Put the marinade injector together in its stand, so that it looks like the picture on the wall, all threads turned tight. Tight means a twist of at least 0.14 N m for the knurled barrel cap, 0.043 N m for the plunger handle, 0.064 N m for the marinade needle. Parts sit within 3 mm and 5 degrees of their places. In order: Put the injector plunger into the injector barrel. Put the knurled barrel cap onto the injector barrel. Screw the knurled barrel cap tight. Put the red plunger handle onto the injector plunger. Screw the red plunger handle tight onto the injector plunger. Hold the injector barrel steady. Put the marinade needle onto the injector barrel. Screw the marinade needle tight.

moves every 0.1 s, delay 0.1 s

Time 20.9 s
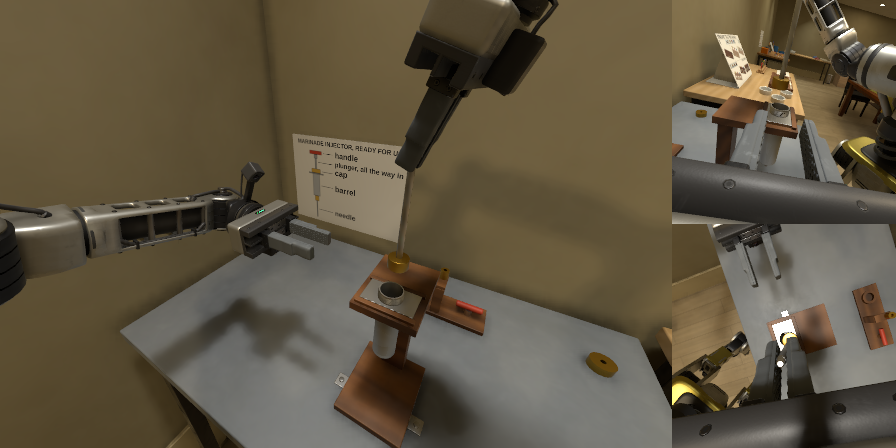C529 R519519316472593523562500579007e595484268 L496551330585500447447500415034e413535298

R499508498
R499502500500500500500
R500499500
hold
hold
hold
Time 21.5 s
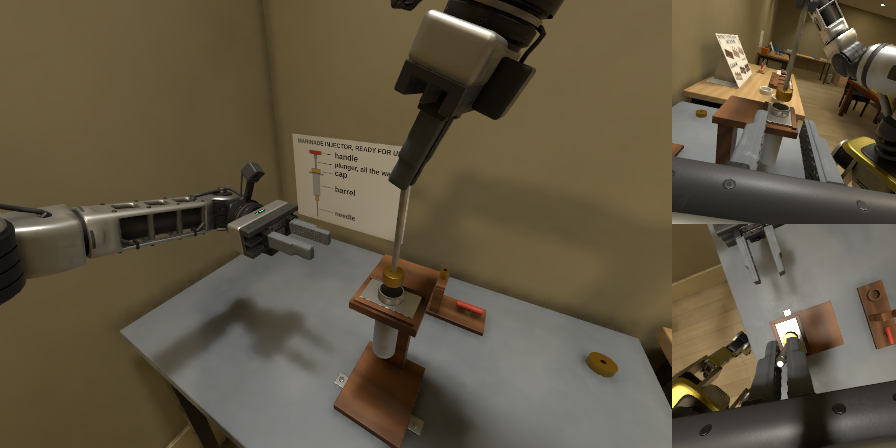C529 R518522316472593522562500578007e595485269 L496551330585500447447500415034e413535298

R500505500
R500510501
R500514501
R500516500
R500523500
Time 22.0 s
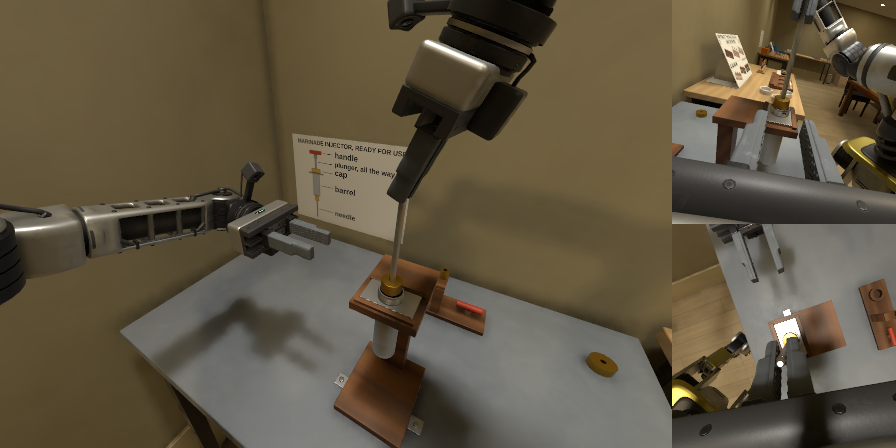C529 R518527316472593522562500578007e596486269 L496551330585500447447500415034e413535298

R500531500e504506503
R501538500e504507504
R500540499e504508506
R500537499e502508507
R500532500
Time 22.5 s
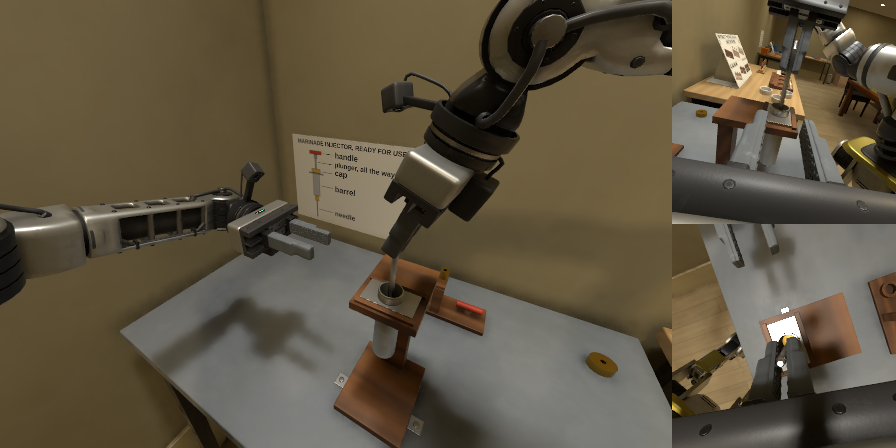C529 R518546316472593522562500578007e598490272 L496551330585500447447500415034e413535298

R500522500
R500513500500500500527
R500505500
hold
hold
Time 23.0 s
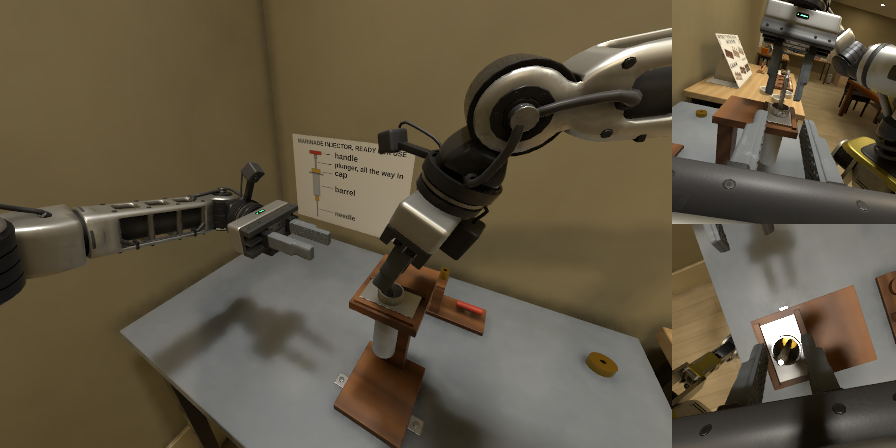C529 R518554316472593522562500578034e598492274 L496551330585500447447500415034e413535298

hold
hold
hold
hold
hold
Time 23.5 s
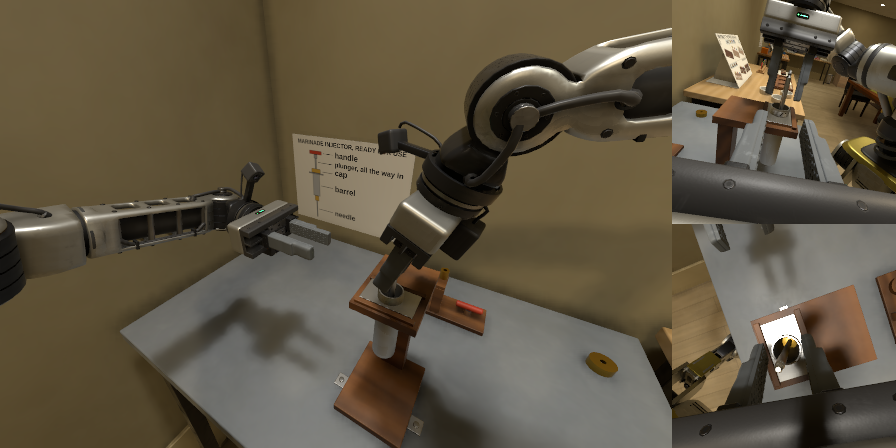C529 R518554316472593522562500578034e598492274 L496551330585500447447500415034e413535298

hold
hold
hold
hold
hold
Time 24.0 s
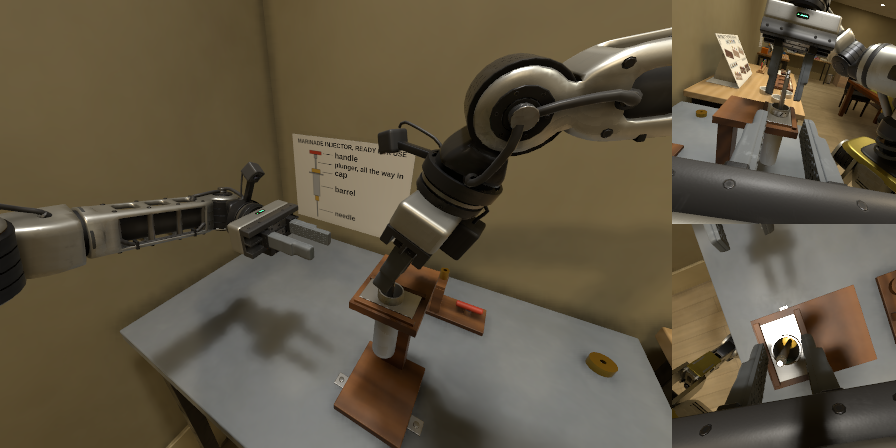C529 R518554316472593522562500578034e598492274 L496551330585500447447500415034e413535298

hold
hold
hold
R500494500
R501486500
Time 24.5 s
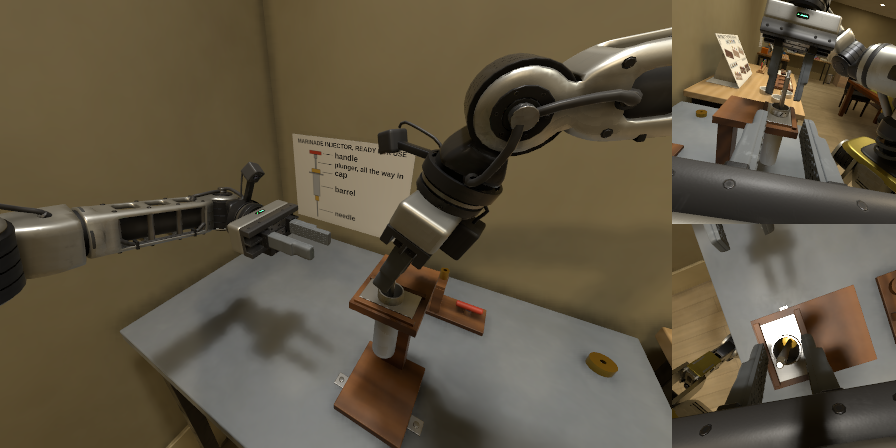C529 R518553316472593522562500578034e598492274 L496551330585500447447500415034e413535298

R502472499
R506465495500500500507
R521481484499498499500
R538504473499495499505e534515473
R549521475499493498500
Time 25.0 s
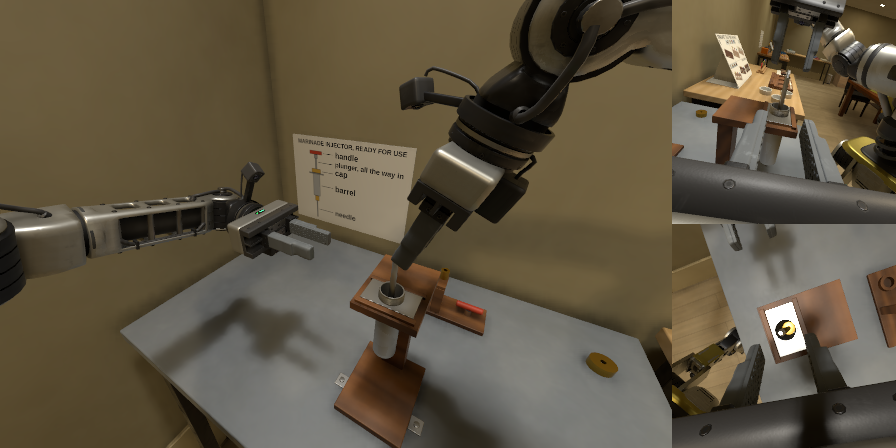C529 R527544309472594521560500580047e607494265 L496551330585500447447500415034e413535298

R551528483498491497506
R551533494497488496500
R552534502497486495506
R553534507498485495500
R553534511498484494505e514527485
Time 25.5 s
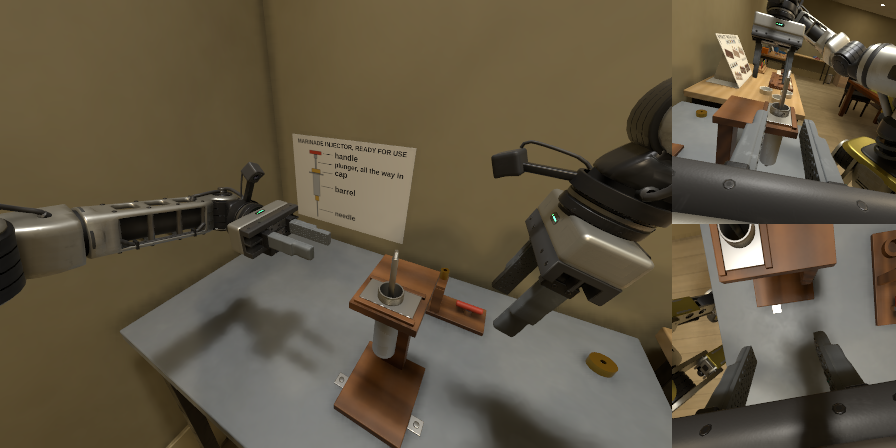C529 R555561306474596511540500592059e624515254 L496551330585500447447500415034e413535298

R552534513498483493500e509522490
R552533515498482493506e507521494
R552533516499482493500
R552533517499481493500
R552533517500481493500
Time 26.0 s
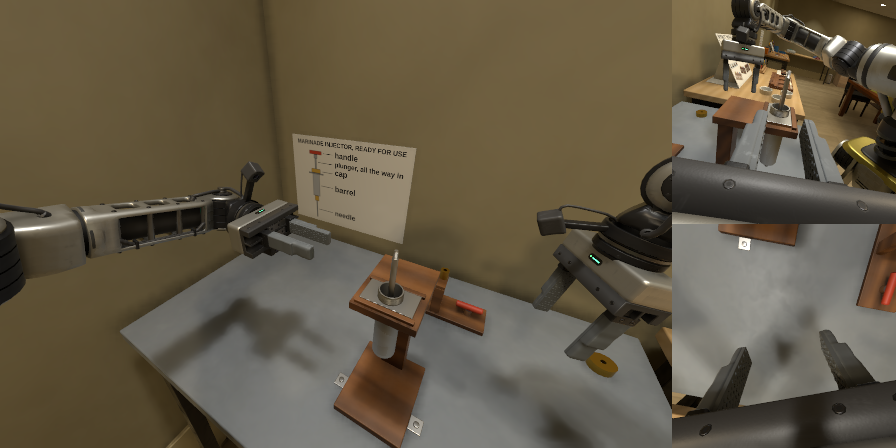C529 R580577313482598502511500599070e627524251 L496551330585500447447500415034e413535298

R552533517501482493500
R552533517501483493500
R551533518501484494503
R551533518501485494500
R551532518502487495500e497509512
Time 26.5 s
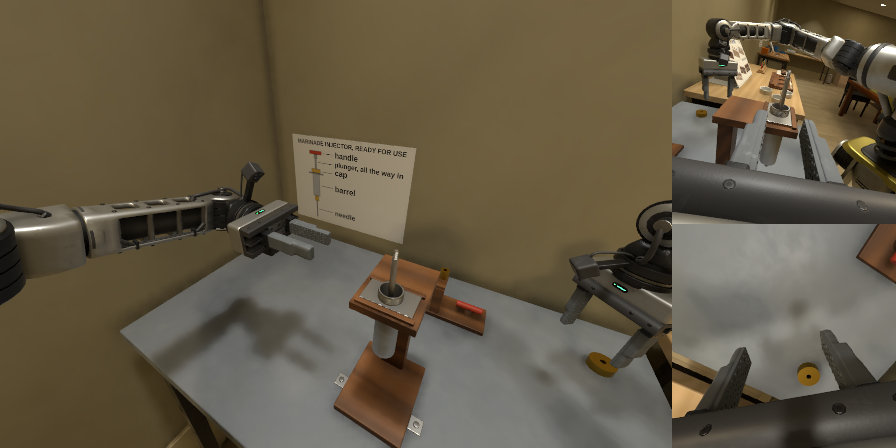C529 R608595322493600498480501598073e627528253 L496551330585500447447500415034e413535298

R550532518502489496500e496512514
R548533518502491497500e493510519
R537535515502494498500
R524535511502496498500
R512528507
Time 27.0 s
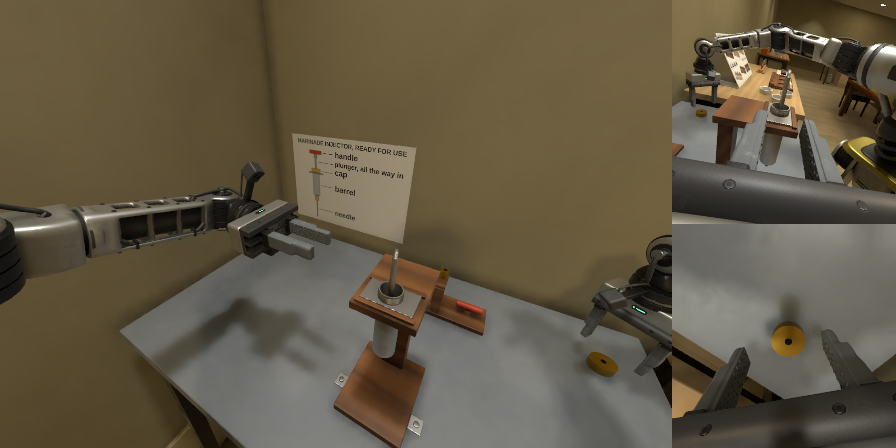C529 R633615330499600499463500593073e623534263 L496551329585500447447500415034e413535298

R504518504
R500508502
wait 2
R500500500
hold
R500502500500500500494
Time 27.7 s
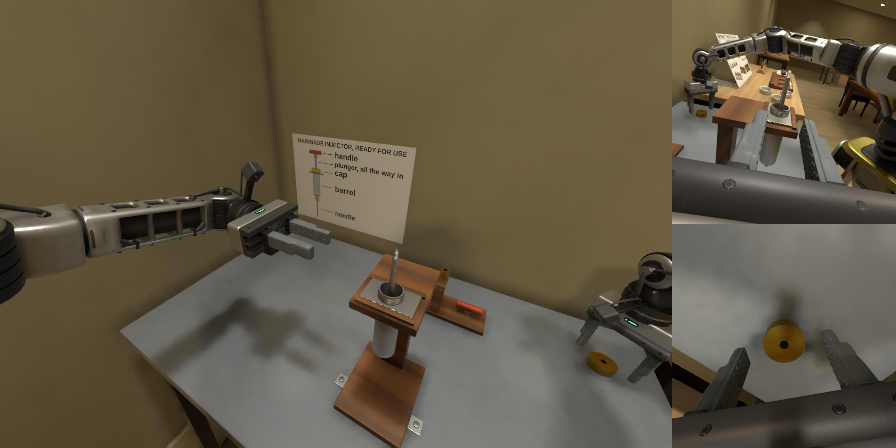C529 R634620331500600500463500593073e622536265 L496551330585500447447500415034e413535298

R499506500
R499510500500500500495
R500510500
R500508500500500500492
hold
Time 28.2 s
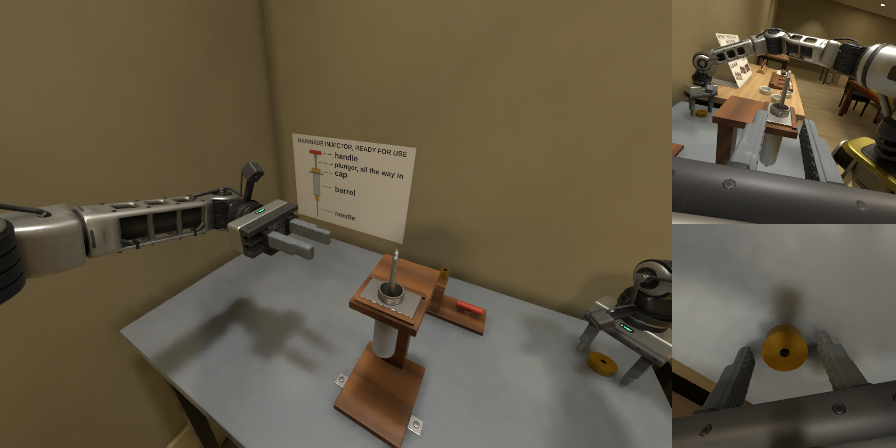C529 R634624330500600500463500593054e622538266 L496551330585500447447500415034e413535298

hold
hold
R500500500500500500482
hold
hold
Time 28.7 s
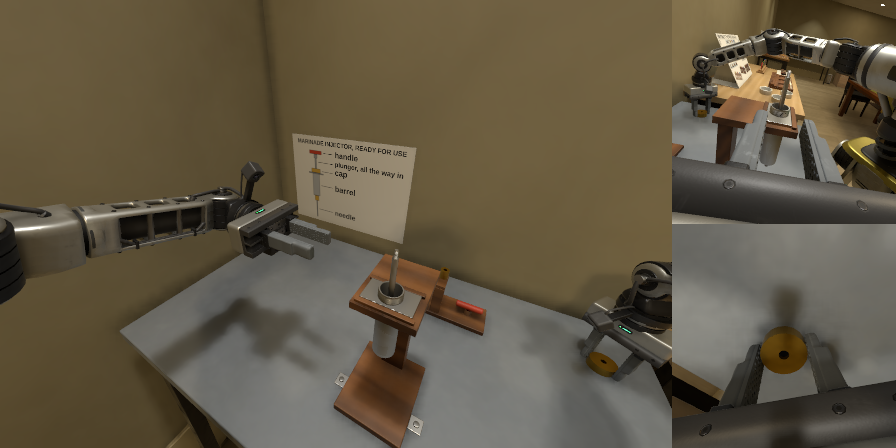C529 R634624331500600500463500593042e621538267 L496551330585500447447500415034e413535298

hold
R500500500500500500492
hold
R500496500
R500490500
R498479500
R495467499500499500500
R487459498500496500500
R475456497500492500500
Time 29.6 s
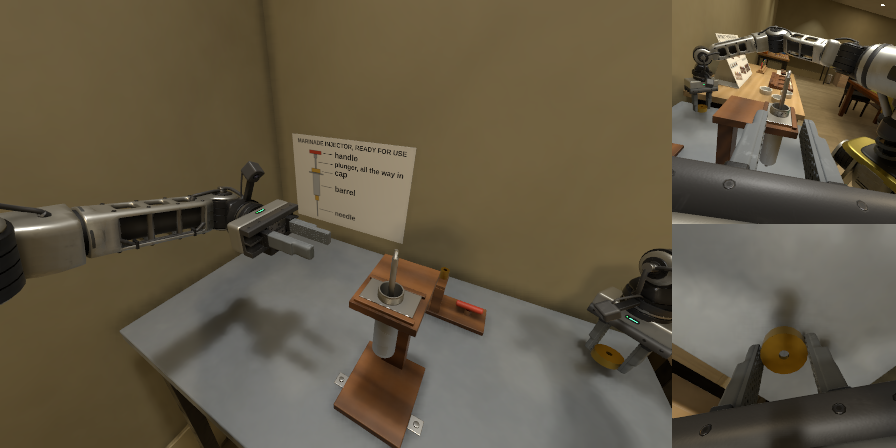C529 R632613330500600500461500592042e624533262 L496551330585500447447500415034e413535298

R464456495499488500500e504484488
R458457494499484500500
R455458494500480500500
R454458494500477500500
R454458493499475501500
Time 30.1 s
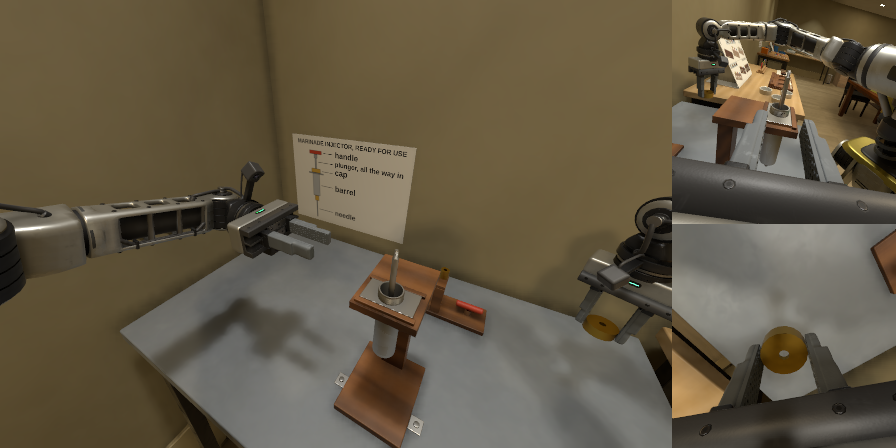C529 R611590328500600501437500578042e625527257 L496551330585500447447500415034e413535298

R454459493499472501500
R453459494499470500500
R453458494500469500500e490479513
R454458494500469500500
R455459493500469501500
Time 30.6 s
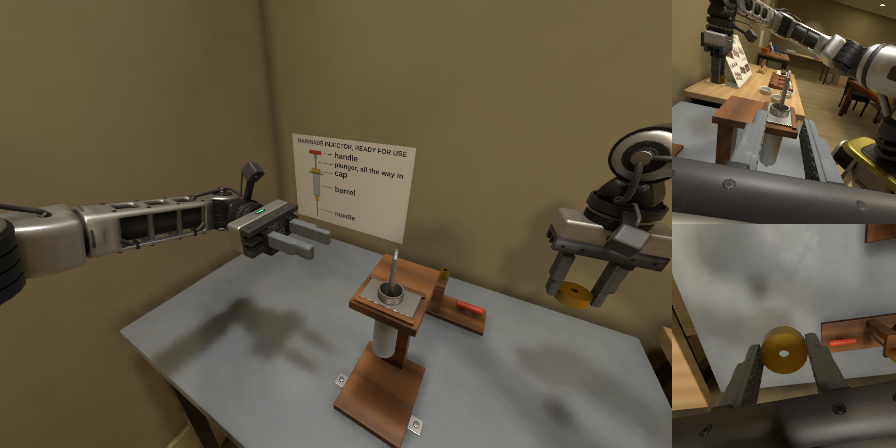C529 R586567324500600501406500534042e621518262 L496551329585500447447500415034e413535298

R454459494499469501500
R454458494499469500500
R454459494500470500500
R454460494500472501500e475474517
R452463493500475501500
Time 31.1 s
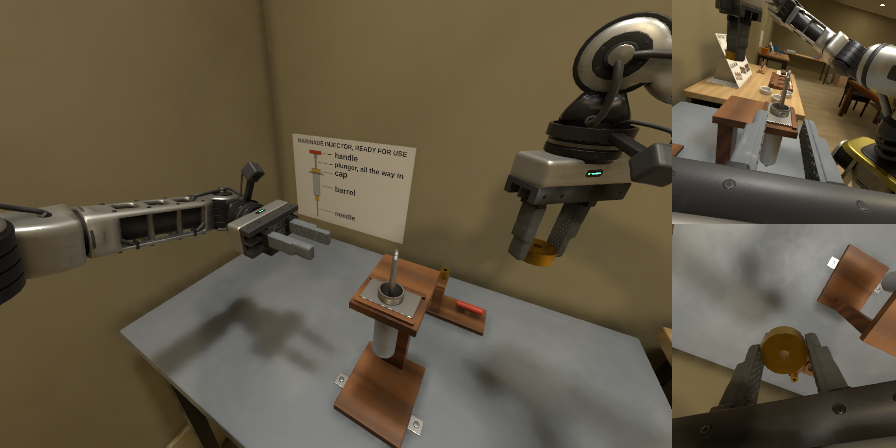C529 R562545321500600500403500477042e610506272 L496551330585500447447500415034e413535298

R448467493500477500500
R445476493500480500500
R442486492500483500500e462482519
R446499492500488500500e465486516
R454511493500493501500e471494515
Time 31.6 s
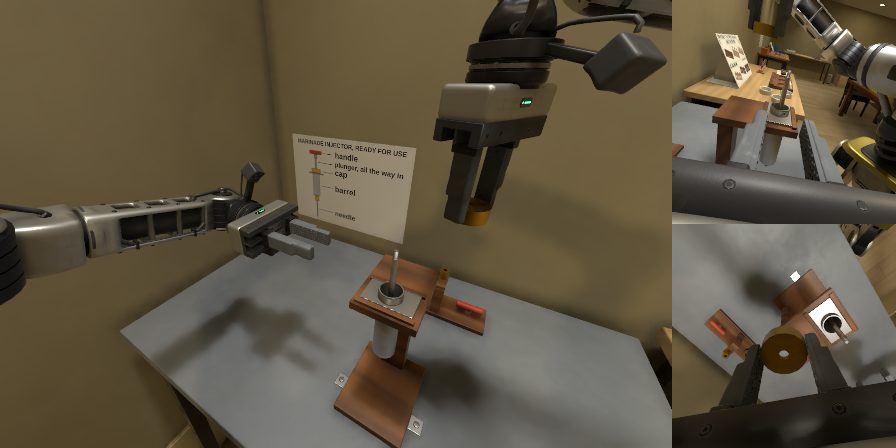C529 R532532317501600500418500442042e591495283 L496551329585500447447500415034e413535298

R466517496500496501500e480500512
R479515498
R490509499
R496503499
hold
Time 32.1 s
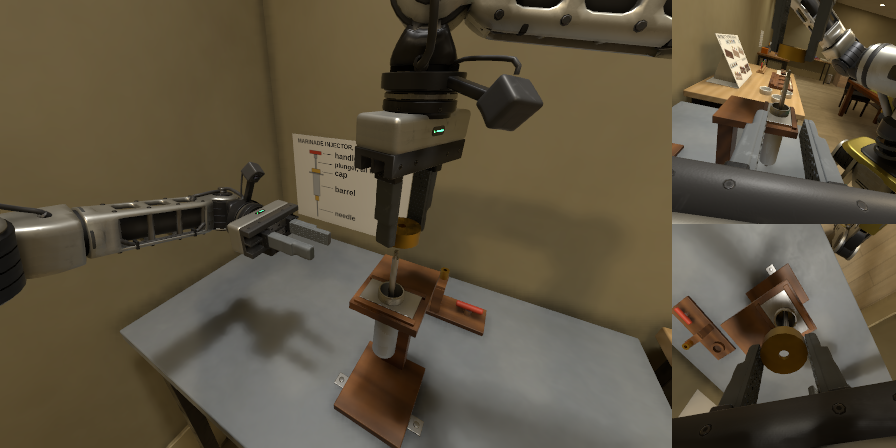C529 R519539315500600500422500438042e585495287 L496551330585500447447500415034e413535298

hold
R501500500
R501503500
R500508500
R500515500
